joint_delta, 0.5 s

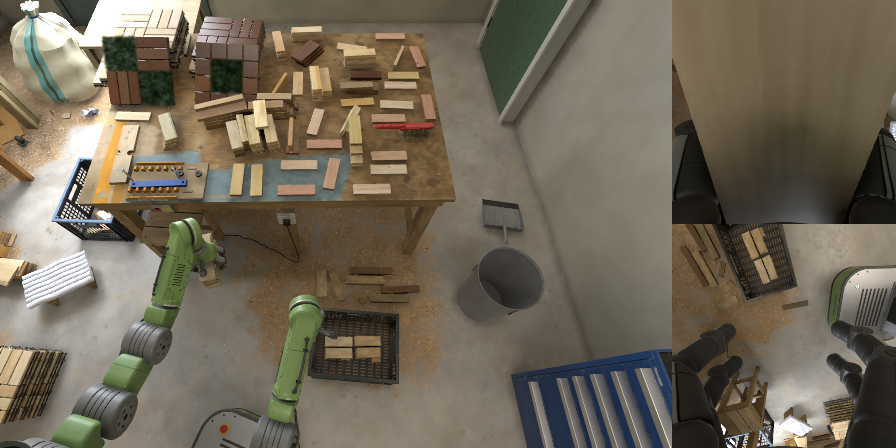R joints -6 6 70 40 111 159 -63, 560 -148 932, 0 0 -100, -100 0 0, 90, tips 18 -53 147, 18 53 147, -18 53 147, -18 -53 147. L joints 7 43 19 47 125 141 64, 660 264 899, 0 0 -100, -58 81 0, 43, tips 18 29 145, 18 -30 146, -18 -31 146, -18 29 146. Torso joints 667. Base. Camera 390 -278 2091, 43 14 -89, 35 -94 2

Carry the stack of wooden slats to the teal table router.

R500499500501500500500501t500500500i500501500m500501500r500499500 L500500502500498503498486t501472488i501537486m501539484r501465486 B492522497
